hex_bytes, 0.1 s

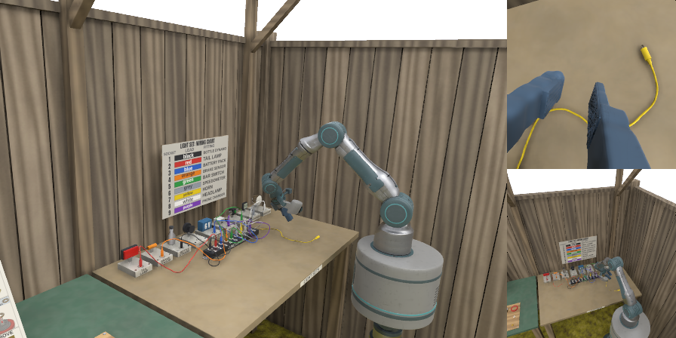R 215 686 1839, 46 81 37, 37 20 -91, 34. Base. Camera 1619, 1 23 97, 100 -5 0

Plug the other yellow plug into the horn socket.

86188C84B84388D7629F7800800800
